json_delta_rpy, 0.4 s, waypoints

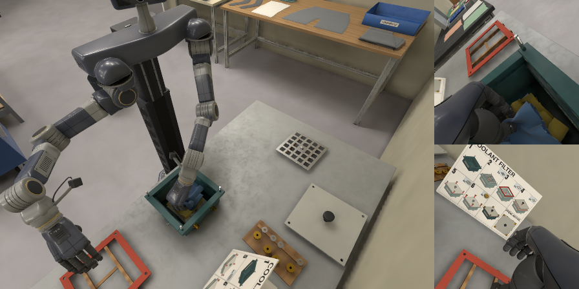R 430 -599 240, 9 0 -100, 100 1 9, 55, tips 15 12 124, 21 82 125, 4 82 125, -13 82 121, -28 84 109. L 414 -291 51, 0 7 -100, 1 100 7, 0, tips 16 -37 125, 24 -52 126, 4 -52 126, -13 -47 121, -28 -49 109. Base. Camera 850 -464 916, -47 44 -76, 73 68 -5

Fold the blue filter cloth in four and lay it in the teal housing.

{"right": {"position": {"x": 0.5, "y": -0.4, "z": 0.1}, "thumb": {"thumb_x": 0.1, "thumb_y": -0.3, "thumb_z": 0.0}, "index": {"index_x": 0.0, "index_y": 0.2, "index_z": 0.0}, "middle": {"middle_x": 0.0, "middle_y": 0.1, "middle_z": 0.0}, "ring": {"ring_x": 0.0, "ring_y": 0.2, "ring_z": 0.0}, "little": {"little_x": 0.1, "little_y": 0.2, "little_z": 0.0}}, "left": {"position": {"x": -0.1, "y": -2.8, "z": -2.0}, "rotation": {"roll": -2.8, "pitch": 0.3, "yaw": 0.4}, "thumb": {"thumb_x": 1.9, "thumb_y": -25.1, "thumb_z": -9.9}, "index": {"index_x": -4.3, "index_y": 13.2, "index_z": -5.2}, "middle": {"middle_x": 0.5, "middle_y": 7.7, "middle_z": -3.7}, "ring": {"ring_x": 0.0, "ring_y": 0.2, "ring_z": -0.1}, "little": {"little_x": 0.2, "little_y": 0.1, "little_z": -0.1}}, "base": {"forward": -0.2, "left": 0.3, "turn_left": 0.0}}
